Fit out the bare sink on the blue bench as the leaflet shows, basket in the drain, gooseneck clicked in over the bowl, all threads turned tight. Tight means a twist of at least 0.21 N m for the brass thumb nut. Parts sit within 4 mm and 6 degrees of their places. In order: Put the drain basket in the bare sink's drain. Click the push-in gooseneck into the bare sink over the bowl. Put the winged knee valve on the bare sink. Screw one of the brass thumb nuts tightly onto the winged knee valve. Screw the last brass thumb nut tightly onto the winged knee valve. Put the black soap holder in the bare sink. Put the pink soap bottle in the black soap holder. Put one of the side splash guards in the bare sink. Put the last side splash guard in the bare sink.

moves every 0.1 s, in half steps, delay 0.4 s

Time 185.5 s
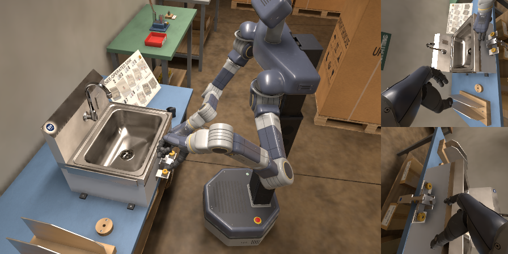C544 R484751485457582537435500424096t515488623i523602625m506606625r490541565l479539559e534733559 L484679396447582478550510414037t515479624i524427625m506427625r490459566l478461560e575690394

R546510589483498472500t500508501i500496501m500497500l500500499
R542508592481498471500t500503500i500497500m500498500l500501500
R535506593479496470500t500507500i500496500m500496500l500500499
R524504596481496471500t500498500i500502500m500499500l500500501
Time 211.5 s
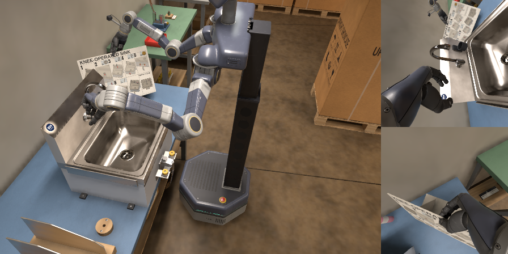C544 R388717631475571434452550572000t515539624i521551624m506551625r490543556l478542551e480706629 L411678447443582492527510404037t515479624i524427625m506427625r490459566l478461560e501684442

R499524511
R496516518t504537480
R492510521
R490510520
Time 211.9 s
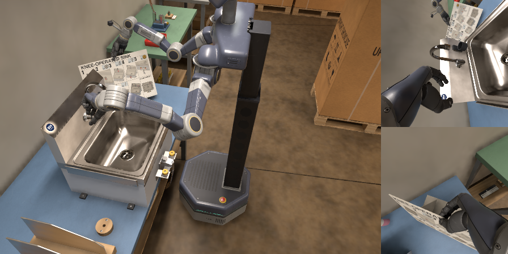C544 R387725631474571435454550573000t515539624i521551624m506550625r490543556l478542551e482709628 L411678447443582492527510404037t515479624i524427625m506427625r490459566l478461560e501684442

R490510520
R491508522
R491510522
R490510520
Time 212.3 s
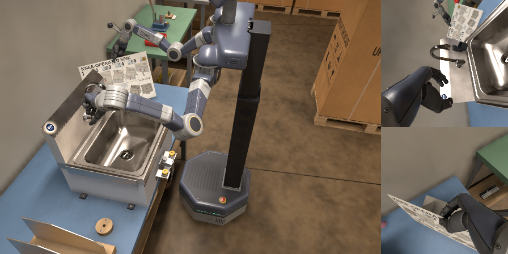C544 R385729635474571435454550573000t514539624i521551624m506551625r490543556l478542551e483709629 L411678447443582492527510404037t515479624i524427625m506427625r490459566l478461560e501684442

R491510518
R494508517
R498506513
hold
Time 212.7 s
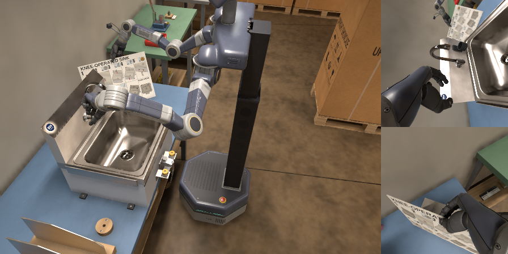C544 R383732639474571434454550573000t514539624i521551624m506550625r490543556l478542551e481706631 L411678447443582492527510404037t515479624i524427625m506427625r490459566l478461560e501684442

hold
hold
Rt501520492i500493497m499490494
Rt500501500i500500501m500499500
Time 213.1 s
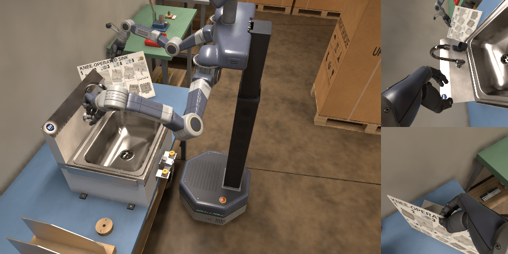C544 R381732642473571434453550573000t515539624i521551624m506550625r490543556l478542551e480703633 L411678447443582492527510404037t515479624i524427625m506427625r490459566l478461560e501684442

Rt500499500i500502500m500502500
Rt500498499i500503500m501503500
Rt500498499i499504500m501505500
Rt500495499i500509500m501511500r500499502l500499501
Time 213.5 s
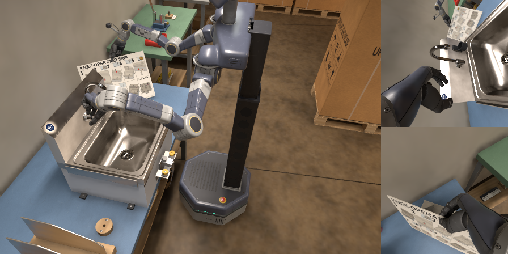C544 R381732642473571434453550573000t515538624i522551624m504550625r490543556l478542551e480703633 L411678447443582492527510404037t515479624i524427625m506427625r490459566l478461560e501684442

R504500502t500488499i501515500m501516500r501497503l501498505
Rt500488499i502513500m501514500r500499505l500499503
Rt500491500i502509501r500499503l501498505
Rt500499501r500501505l500499504
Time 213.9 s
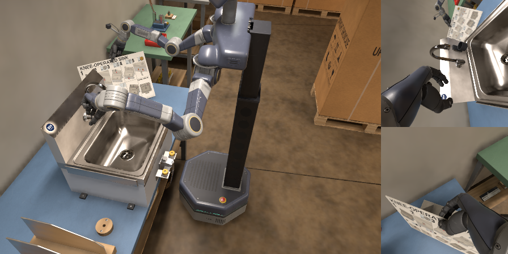C544 R381733642474571434454550573007t515532624i521554625m505554625r490543556l478542551e480704633 L411678447443582492527510404037t515479624i524427625m506427625r490459566l478461560e501684442

Rt500503501r500499505
Rr500499505l501499502
Rl501500501
Rl501500501
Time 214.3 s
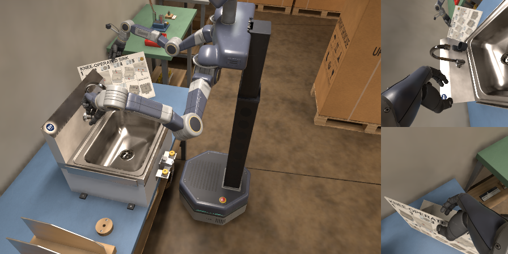C544 R381733642474571435454550573033t515520624i523569625m506569625r490541560l478540556e480704633 L411678447443582492527510404037t515479624i524427625m506427625r490459566l478461560e501684442

Rl500500501
R502498501
R499488506
R494468517
R490454524
R489450523
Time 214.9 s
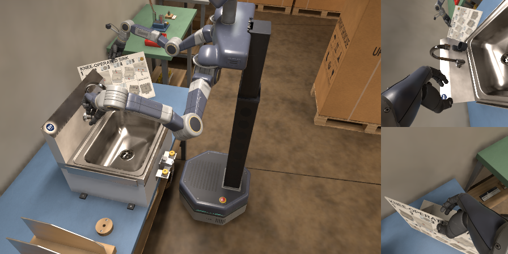C544 R381733642474571435454550573030t515524625i524569625m506569625r490540566l479539559e480704633 L411678447443582492527510404037t515479624i524427625m506427625r490459566l478461560e501684442

R491462518
R497482510
R503496504
hold
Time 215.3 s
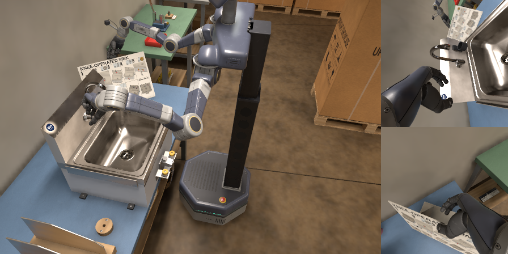C544 R379727645474571435454550573030t515524625i524569625m506569625r490540566l479539560e478698635 L411678447443582492527510404037t515479624i524427625m506427625r490459566l478461560e501684442

hold
R514490516503502504500t500495500i500505500m500505500
R529480532505506507500
R543470548507508508500t500496500
R553462559509510509500
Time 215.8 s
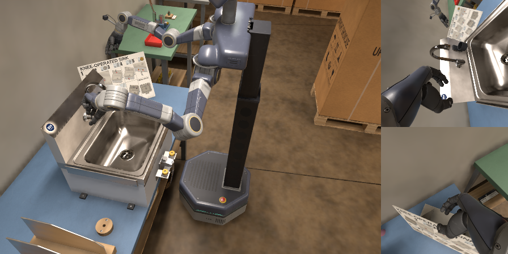C544 R377723647474571435454550573030t515524625i524569625m506569625r490540566l479539560e476692636 L411678447443582492527510404037t515479624i524427625m506427625r490459566l478461560e501684442

R561458567510512512500
R563458571509512513500
R563456573509512513500
R563456573510514512500e526522528
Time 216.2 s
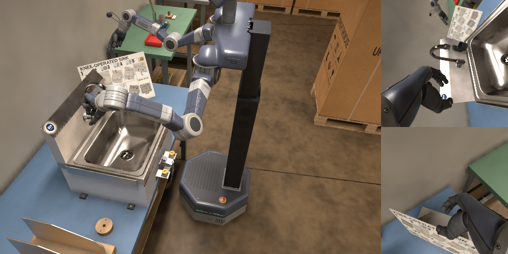C544 R382719654468572439455545577039t515519625i524574625m506574625r490540566l479539560e480699637 L411678447443582492527510404037t515479624i524427625m506427625r490459566l478461560e501684442

R563456573509514513500
R563456573509512513500
R563456573509512513500
R563456571508514515500
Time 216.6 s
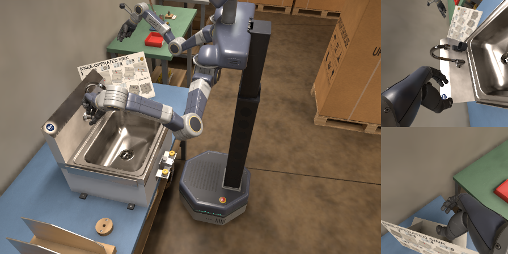C544 R395709669456573448459535584040t515519625i524574625m506574625r490540566l479539560e486708642 L411678447443582492527510404037t515479624i524427625m506427625r490459566l478461560e501684442

R563458571508514515500
R563458573507512512500
R563458573506512514500
R563458573507512517500
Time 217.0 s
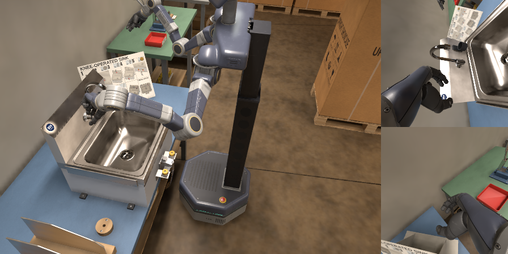C544 R409699685443571459465524591040t515519625i524574625m506574625r490540566l479539560e492712647 L411678447443582492527510404037t515479624i524427625m506427625r490459566l478461560e501684442

R563458571508512515500
R562456570508512515500
R561456572507512517500
R561460572506512516500
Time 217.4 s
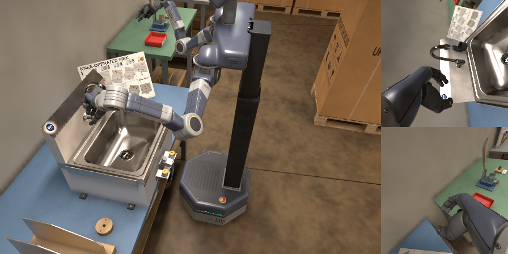C544 R422690702432567470473515595040t515519625i524574625m506574625r490540566l479539560e496712653 L411678447443582492527510404037t515479624i524427625m506427625r490459566l478461560e501684442

R557462566506512516500
R551466556505510513500
R539476543504508511500
R526482528503506508500
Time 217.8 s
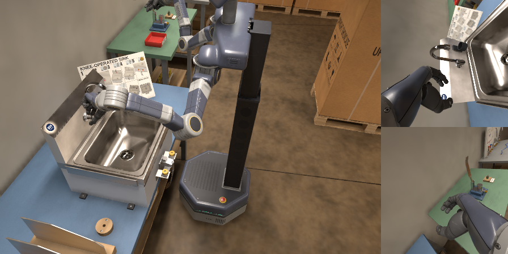C544 R435680718422559481480506598040t515519625i524574625m506574625r490540566l479539560e500711659 L411678447443582492527510404037t515479624i524427625m506427625r490459566l478461560e501684442

R514490513
R505496504
hold
hold
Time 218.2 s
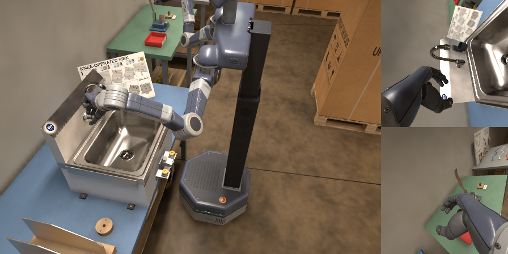C544 R446673731415551489487501599040t515519625i524574625m506574625r490540566l479539560e503709663 L411678447443582492527510404037t515479624i524427625m506427625r490459566l478461560e501684442

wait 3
R503500499
hold
R503500499
hold
hold
B500500502
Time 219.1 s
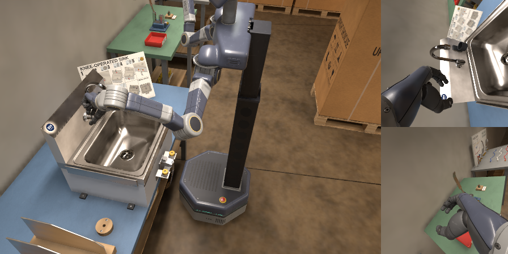C544 R447671732414550490489500599040t515519625i524574625m506574625r490540566l479539560e503708664 L411678447443582492527510404037t515479624i524427625m506427625r490459566l478461560e501684442

B500499508
B500499517
B499498526
B499498535
B499497543
B499497551
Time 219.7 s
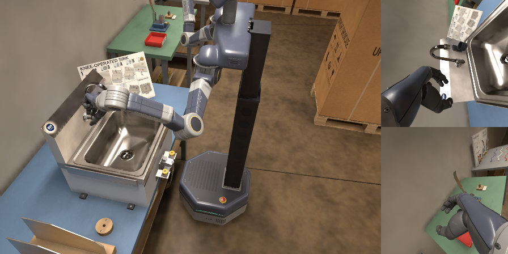C544 R446671731414550489488500599040t515519625i524574625m506574625r490540566l479539560e502708664 L412678446443582492528510405037t515479624i524427625m506427625r490459566l478461560e502684441

B499496557
B499496563
B498496568
B498495572
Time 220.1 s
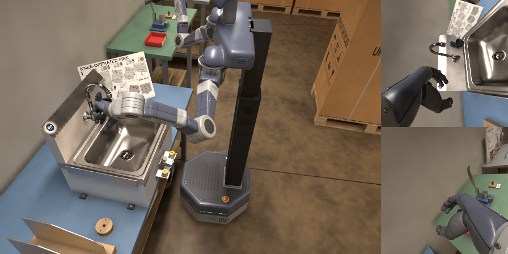C544 R429671720416550480477500597040t515519625i524574625m506574625r490540566l479539560e492708659 L425678433444582486538510408037t515479624i524427625m506427625r490459566l478461560e516684438

B499495576
B499495578
B498495579
B498495579
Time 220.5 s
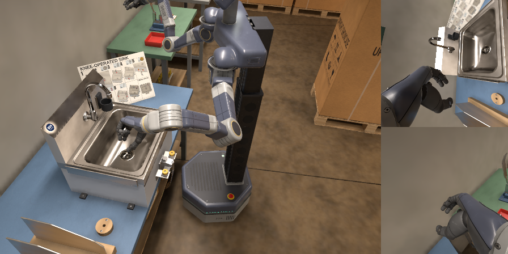C544 R401672695421550464459500591040t515519625i524574625m506574625r490540566l479539560e475708647 L453678412448582475555510417037t515479624i524427625m506427625r490459566l478461560e541684434

B498495578
B498495576
L501498503 B499495573
B499495568
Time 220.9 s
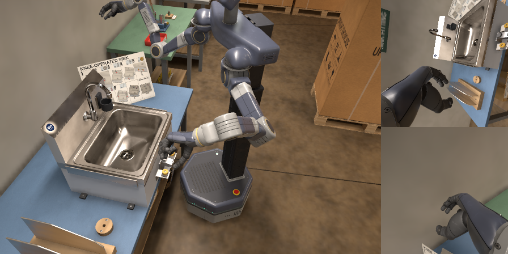C544 R374672656432550446438500579040t515519625i524574625m506574625r490540566l479539560e457708627 L492678395456582464573510433037t515479624i524427625m506427625r490459566l478461560e572684437

B499496563
B499496558
B499497552
B499497544
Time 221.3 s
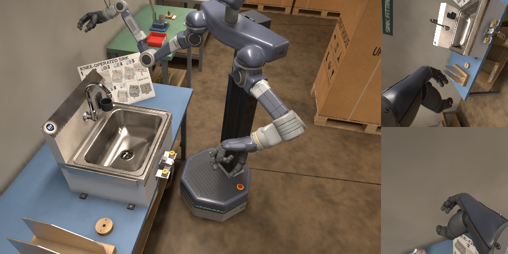C544 R357671613447550432421500562040t515519625i524574625m506574625r490540566l479539560e445708605 L535678387465582454587510452037t515479624i524427625m506427625r490459566l478461560e602684447

B499498536
B499498528
B499499519
B500499509
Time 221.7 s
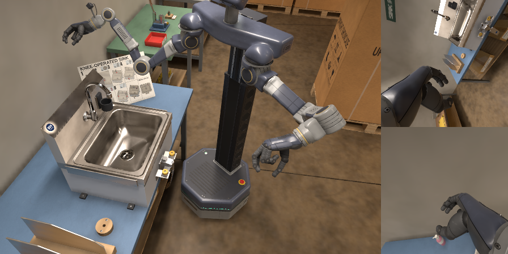C544 R351671578460550423411500546040t515519625i524574625m506574625r490540566l479539560e439708586 L567678388474582449594510469037t515479624i524427625m506427625r490459566l478461560e622684460

hold
hold
hold
hold
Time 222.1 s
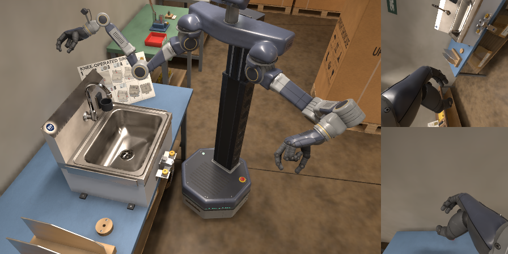C544 R351671561467550420408500538040t515519625i524574625m506574625r490540566l479539560e438708576 L583678391479582446597510477037t515479624i524427625m506427625r490459566l478461560e631684467

hold
R501502503 L501500503
R501508503e500510500 L501508503e498510499
R501518503e498520499 L501520503e498520499
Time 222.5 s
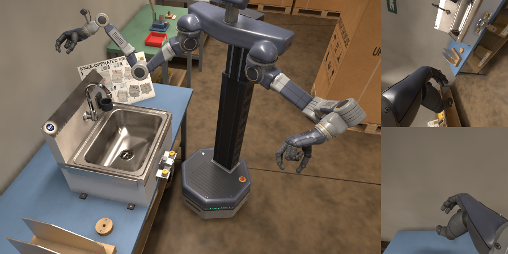C544 R351672560468550420407500538040t515519625i524574625m506574625r490540566l479539560e438708576 L583678391479582446597510478037t515479624i524427625m506427625r490459566l478461560e632684468

R501528503e498530499 L501528503e499530497
R502536501e501538498 L501536503e499536497
R502546501e503544499 L499544502e498544499
R501552503e505548498 L502552501e497550501
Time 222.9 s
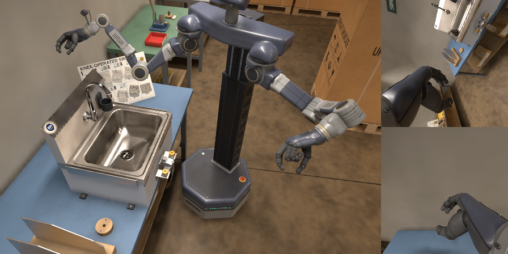C544 R351673560467550420407500538040t515519625i524574625m506574625r490540566l479539560e438709576 L583680391479582446597510478037t515479624i524427625m506427625r490459566l478461560e632685468

R501546503e503544499 L501546503e498546499
R501540503e500540500 L501538503e498540499
R501538503e500538500 L501536503e498538499
R501536503e500536500 L501536503e498536499
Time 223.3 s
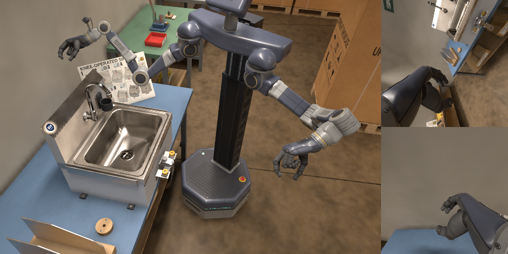C544 R351683560468550420407500538040t515519625i524574625m506574625r490540566l479539560e438718576 L583689391479582446597510478037t515479624i524427625m506427625r490459566l478461560e632693468

R501534503e500536500 L501534503e500534500
R501534503e498536499 L501534503e499534497
R501538503e498538499 L501536503e499538497
R502542501e500542500 L501540503e498540499
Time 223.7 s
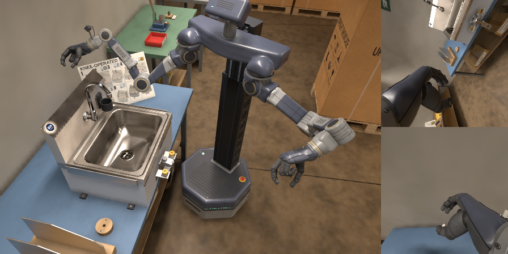C544 R351692560467550420407500538040t515519625i524574625m506574625r490540566l479539560e438727576 L583699391479582446597510478037t515479624i524427625m506427625r490459566l478461560e631703468

R500542500e501542498 L501542503e498542499
R501536503e498538499 L502538501e499540497
R501540503e500540500 L502538501e499540497
R501540503e500540500 L501540503e498540499
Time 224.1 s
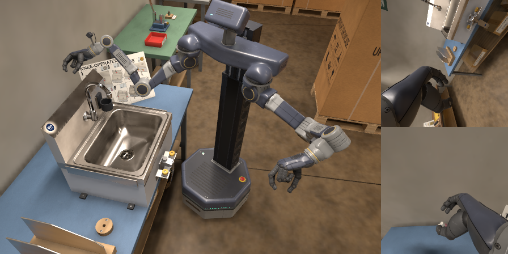C544 R351701560467550420407500538040t515519625i524574625m506574625r490540566l479539560e438736576 L583707391479582446597510478037t515479624i524427625m506427625r490459566l478461560e632711468

R501538503e500538500 L501538503e498540499
R501536503e498536499 L501534503e499536497
R501538503e500540500 L499538502e499538497
R501538503e500540500 L499538502e498540499
